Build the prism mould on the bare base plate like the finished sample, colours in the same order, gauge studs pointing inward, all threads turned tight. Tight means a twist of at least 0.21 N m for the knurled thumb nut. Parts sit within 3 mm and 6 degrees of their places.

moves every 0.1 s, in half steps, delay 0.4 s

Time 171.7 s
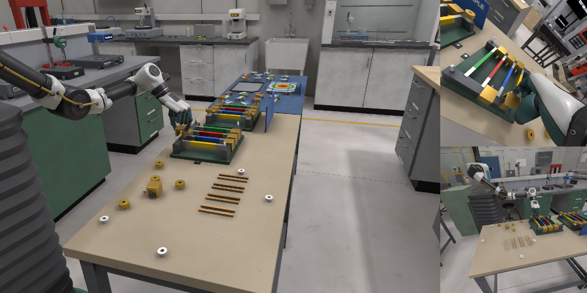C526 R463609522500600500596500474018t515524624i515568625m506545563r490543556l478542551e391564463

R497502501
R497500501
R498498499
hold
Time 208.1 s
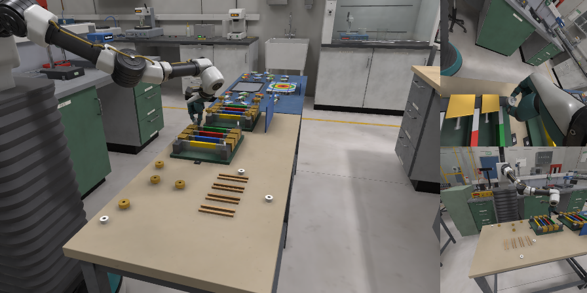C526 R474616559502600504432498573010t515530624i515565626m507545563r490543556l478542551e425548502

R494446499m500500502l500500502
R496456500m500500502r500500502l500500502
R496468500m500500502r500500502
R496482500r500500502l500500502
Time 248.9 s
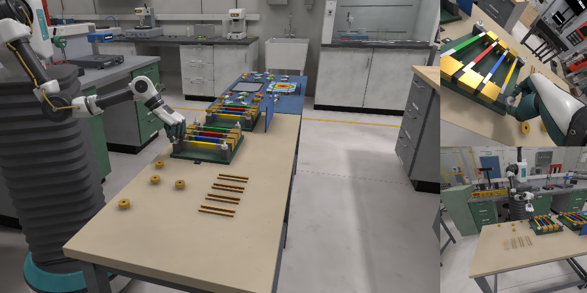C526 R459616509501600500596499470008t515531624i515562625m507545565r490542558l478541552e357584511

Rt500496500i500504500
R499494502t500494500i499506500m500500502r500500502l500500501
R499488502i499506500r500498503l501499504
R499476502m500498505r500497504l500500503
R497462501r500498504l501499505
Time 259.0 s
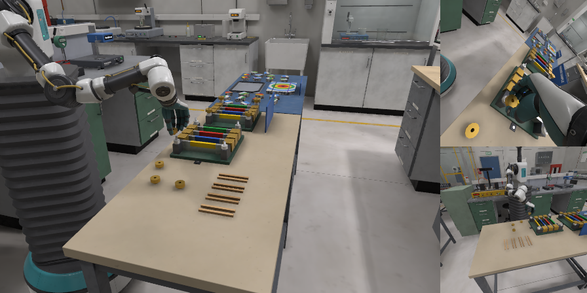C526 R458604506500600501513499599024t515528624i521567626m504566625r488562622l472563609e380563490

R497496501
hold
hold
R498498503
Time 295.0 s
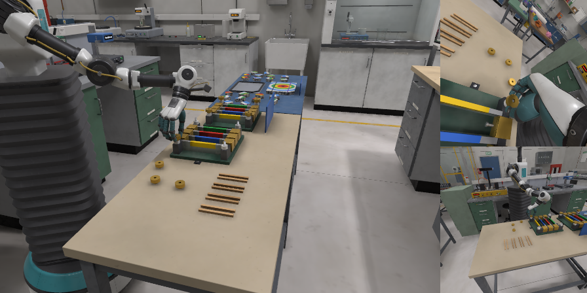C526 R460612510500600499452499412024t515527624i521567625m504567625r488562621l473565610e392556532

R494498501502412501500t500496500i500505500m500505500r500505500l500505500
R496498502500400500500i500503500m500503500
R496498502501390498500t499498500r500504500l500504500
R497498501501388498500m500501500r500505500l500506500
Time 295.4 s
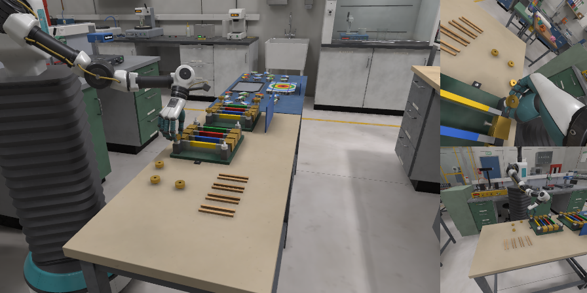C526 R460612509500600500465500406027t516525625i521567625m504567625r488563621l473565610e389559532

R498498499500386500500
R497496501498388499500l500503500
R497496501501388498500
R497496501501386498500
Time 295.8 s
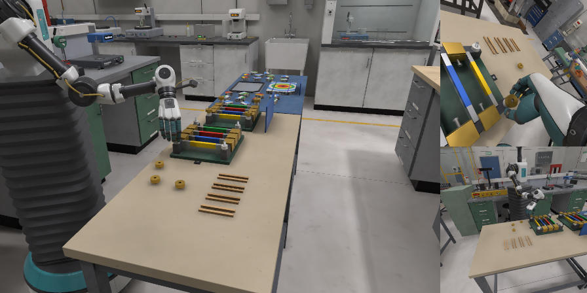C526 R459612509500600501534501406034t515522625i521571625m504571625r488568621l473570610e374575529

R499496502501388498500
R499496502501390498500
R499496502502392501500
R497496501502398501500
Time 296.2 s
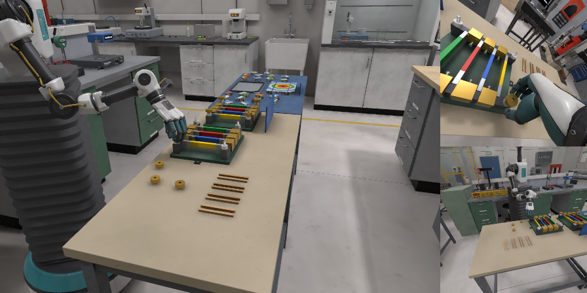C526 R459613509499600500591500458035t515522625i521571625m504572625r488572621l472574610e360583517

R497496501502404501500
R499496502502406501500
R499494502502408501500
R499494502502410501500
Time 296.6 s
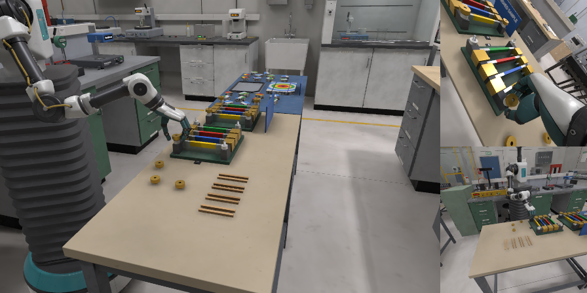C526 R459613509500600499594501533035t515522625i521571625m504572625r488572621l472574610e358581498

R498494499502408501500
R500496500502408501500
R499496502502430501500
R498494503500466500500
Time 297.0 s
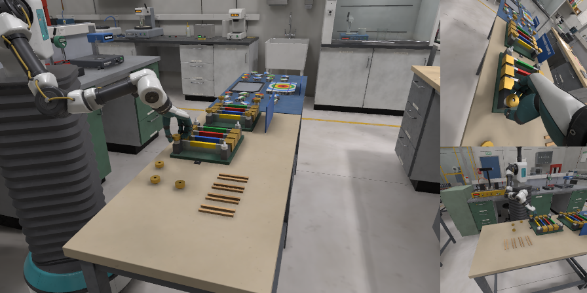C526 R459613509500600499555501584035t515522625i521571625m504572625r488572621l472574610e368573490

hold
hold
hold
Rt500507500i500495500m500495500r500496500l500496500
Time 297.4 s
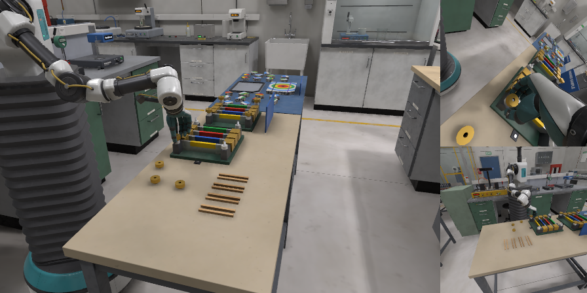C526 R460613509500600500503500600035t515522625i521571625m504572625r488572621l472574610e383562496

hold
Ri499500500m500495500r500496500l500496500
R497496501500502500500t500503499i499498499m500500499r500495500l500494500
Rt501510497i500494498m500499499
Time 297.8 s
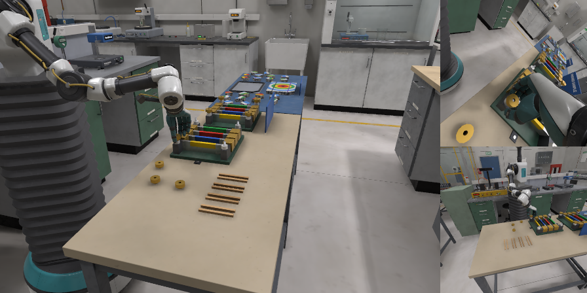C526 R459612509500600500502500600034t515522625i521571625m504571625r488572621l472574610e384562496

Rt501513496i500491498m500498499
R497496501t501515495i500490498m500496499
R497496501500504500500t501516495i499489498m500495499
R496496502500534500500t501516495i499488497r500499500
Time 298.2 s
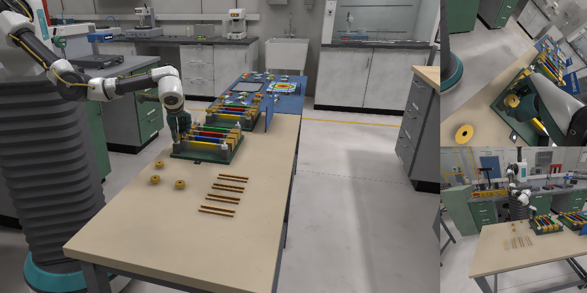C526 R459612509500600500503500600026t515528625i521569625m504568625r488565621l472568610e384562496

R496496502500566500500l500499500
R496496502499586497500t501515496
R496496502499590497500
R496496502500590500500
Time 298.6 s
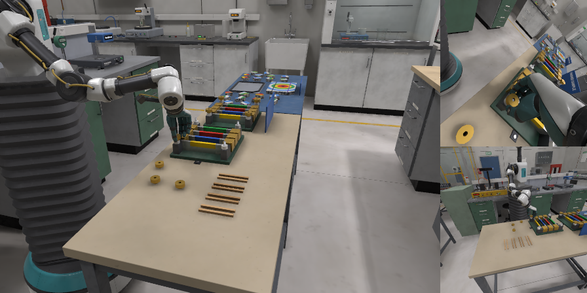C526 R460613509500600500506500600023t515530624i521569625m503567625r488564621l472566610e384562496

R499496502500592500500
R499496502500596500500t502512497i500490498
R499496502500598500500t502511497m501497499
R499498502500602500500
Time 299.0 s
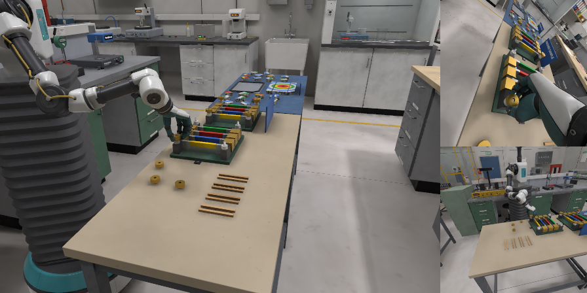C526 R459612509500600500560500580023t514530624i521569625m503567625r488563621l472565610e369571489

R499498502498608499500i499491498
R499498502497610501500t502513497
R500498500497612501500
R500498500499612502500t502511497
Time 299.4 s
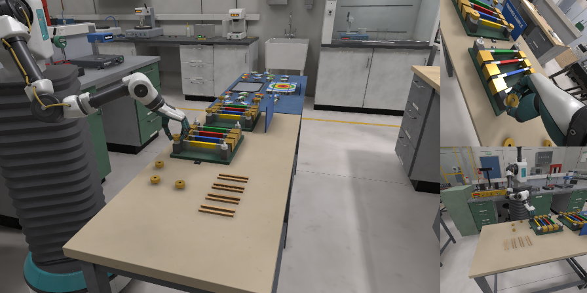C526 R459612509500600501597500525023t514529624i522568626m504567625r488563621l472565610e359580495

R500498500497614501500i499492498m500498499
R500496500497614501500t502510497
R500496500498612499500i499493498
R499496497500610500500t502512497
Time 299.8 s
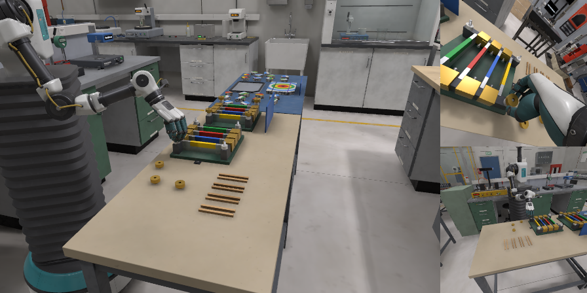C526 R459613510500600501587500450023t515529624i522568626m504567625r488563621l472565610e359583514

R498496499500608500500t503514496i499492498
R498496499500602500500t503517495i499491498
R498496499500592500500m500498500
R497496498499564502500
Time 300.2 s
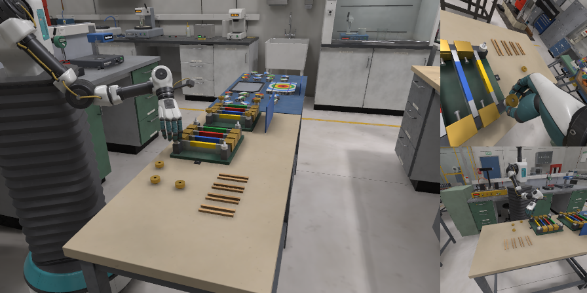C526 R460613510500600501526500403024t515528624i522567625m504566624r488563621l472565610e371577528

R495496497499530502500
R495496497500508500500t504515496m500498499
hold
hold
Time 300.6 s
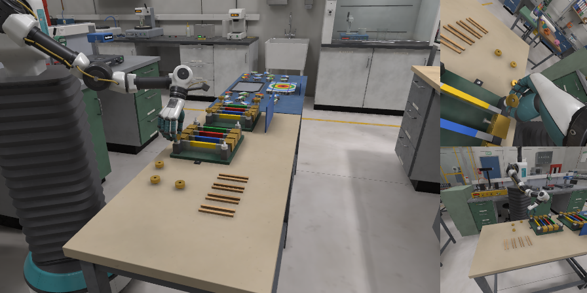C526 R460613510500600500459500409023t514529624i521568625m504566625r488563621l472565610e388561532

Rt501509498i500495499m500499500
R497496498501494498500t500502499i500499499m500500501
R498496499501466498500t499499500i500502500m500502500r500502500l500502500
R498498499501434498500t500497500i500504500m500504500r500504500l500504500
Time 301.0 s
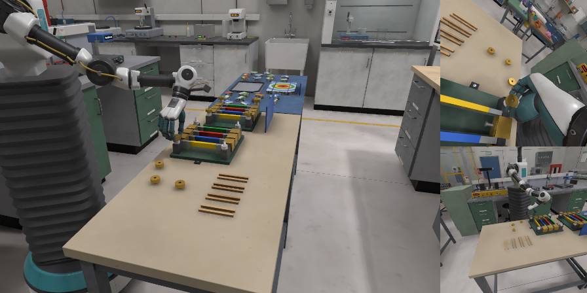C526 R460613510500600499452499412023t516528624i521567625m504566625r488563621l472565610e392556532

R497498501500412500500t500497500i500505501m500505500r500505500l500505500
R494498501500402500500i500502500m500503500
R496498502500398500500m500501500
R497498501500398500500
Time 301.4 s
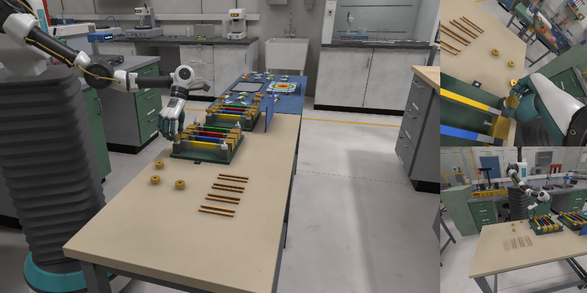C526 R460612509500600500466500406027t515526624i521569625m504567625r488564621l472566610e389559532

R497496501500398500500t500499500r500503500l500505500
R497496501500396500500m500501500
R497496501501396498500r500503500
R497498501501396498500l500501500
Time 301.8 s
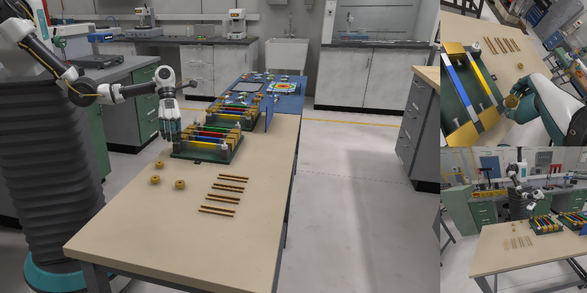C526 R459613509500600500533500405033t515523624i521571625m504571625r488568621l472570610e373575529

R497498501500398500500
R497496501500398500500
R497496501500400500500
R497496501502402501500
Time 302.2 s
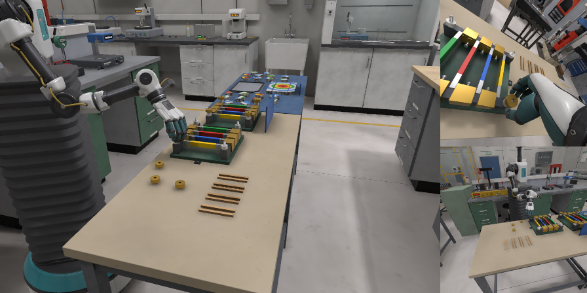C526 R459613509500600500587500451034t515523624i521571625m504571625r488571621l472575610e361583518

R499498502502408501500
R499496502502412501500
R497498501502414501500
R498496499502418501500
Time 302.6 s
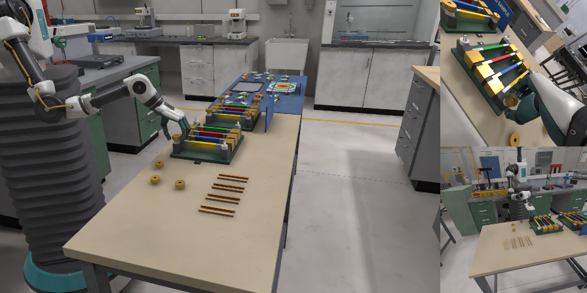C526 R459613509500600499598500521034t515522624i521571625m504572625r488572621l472575610e358582501

R500496500502446501500
R499494502502476501500
R496496502
hold
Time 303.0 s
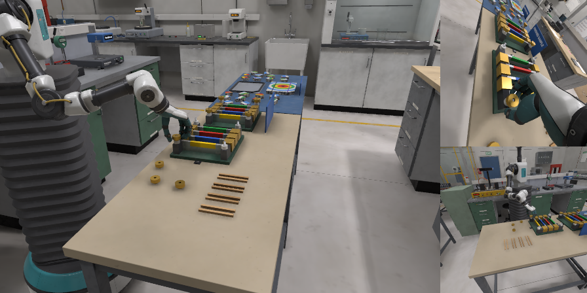C526 R459613509500600499568500574034t515522624i521572625m504572625r488572621l472575610e364575490

hold
Rt500505500i500495500m500496500r500496500l500496500
R499498502500502500500
Rt500505500i500495500m500496500r500496500l500496499
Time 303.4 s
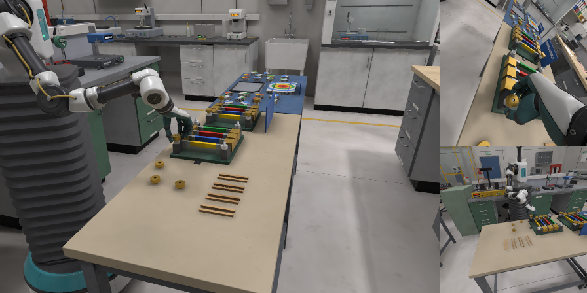C526 R459613509500600500554500584034t515522624i521572625m504572625r488572621l472575610e369571489

Rt499500500i499499500m500501500r500495500l500494500
Rt501511497i499493498m500498499
Rt502523492i499488496m500495498
Rt503527490i500485495m500493498
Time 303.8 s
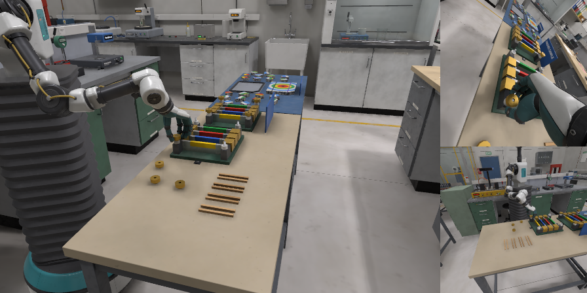C526 R459613509500600500555500584027t515526624i522569626m504568625r488568621l472571610e370571489

R497496501500504500500t503525491
R499496502500526500500i499483495m501493498r500499500l500499500
R498496503498552499500t503523492
R498496503498568499500t503521493i499484496m501494499
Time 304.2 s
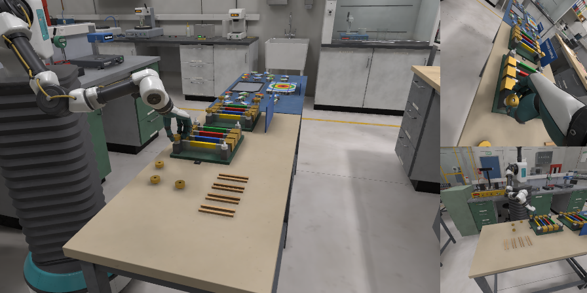C526 R459613509500600500555500584023t515530624i521568625m504567624r488564621l472566610e369571489

R498496503500574500500t502520493i499486496m500495498
R499496502500576500500t502515495i499489497m500496498
R499496502498574499500t502510497i499492498m500498499
R499496502498550499500t503509498
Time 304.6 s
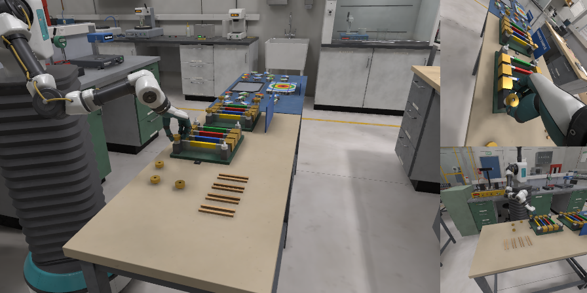C526 R459613509500600500573500568022t515530624i522568625m504567625r488563621l472565610e366574489

hold
Rt504512497i499491498
Rt505514496m500496499
Rt505516495i498490497
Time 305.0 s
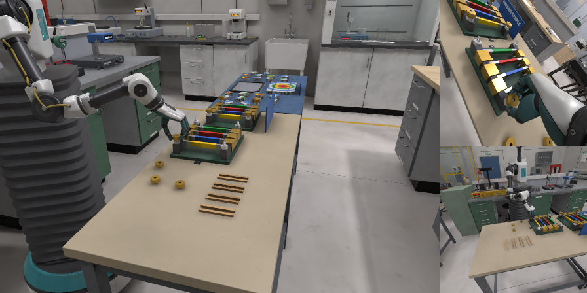C526 R459613509500600500597500524024t514529624i522568625m504567625r488563621l472565610e359580496

Rt506526490i498484495m500493498
R499496502500502500500t506535485i498479493m500491497
R499496502500514500500i499478493
R499496502500534500500t507536484i499477492m501490497r500498500l501498500
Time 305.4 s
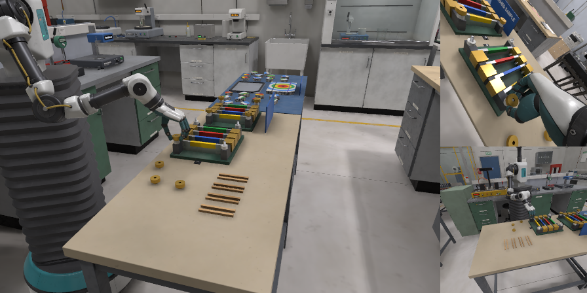C526 R459613509500600500598500521023t514529624i522568625m504567625r488563621l472565610e358581498

R499496502500550500500t507535484
R499496502500556500500t508534485
R502496501498546499500t508532486i497478493
R500496500t509530487i497480493m500490496
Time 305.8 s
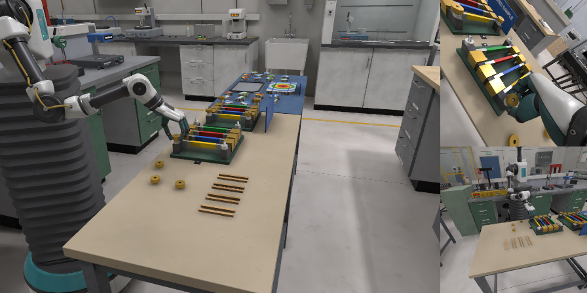C526 R459613509500600500599500515021t514530624i522568625m503566625r488563621l472565610e358581499

Rt510529488i497482494m500491496
Rt510527489i497483494
Rt511526490i497483495m500492497
R500496500500504500500i498484495m500493498
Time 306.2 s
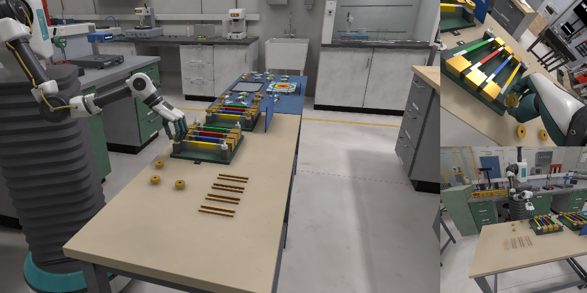C526 R459613510500600500598500482021t512530624i523567625m504566625r488561621l473563610e357583508

R500496500500516500500
R500496500500530500500t510526491
R500496500499538502500
R500496500499540502500t510525491
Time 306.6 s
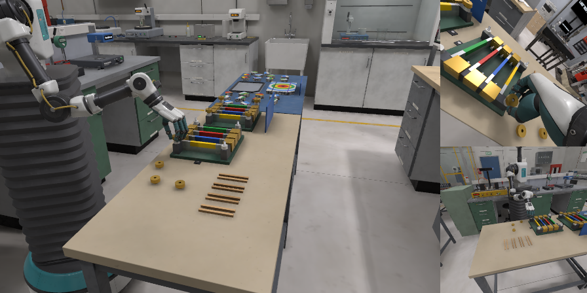C526 R459613509500600500598500481022t513529624i522567626m503566625r488561621l473563610e357584509

R500496500498526499500
Rt512525491i497485495m501494497
hold
hold
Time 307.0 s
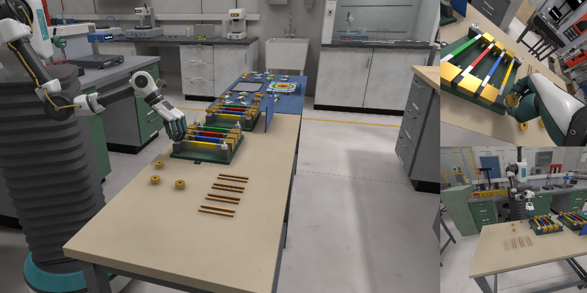C526 R459613509500600500592500462022t513529624i523567626m503566625r488561621l473563610e358584513

R500496500500518500500t512527490i498483495
R500496500500532500500t512528489m500493498
R499496502500540500500t512529489i498482494
R499496502499540502500
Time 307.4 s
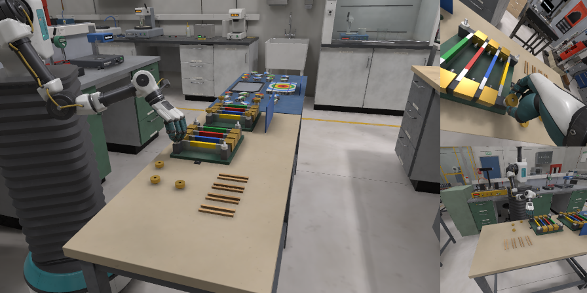C526 R459613509501600500589500455022t513529624i522567626m504566625r488561621l473563610e359584516

R500496500499528502500t513528489
Ri498483494
hold
Rt512527490i498483495m501494498
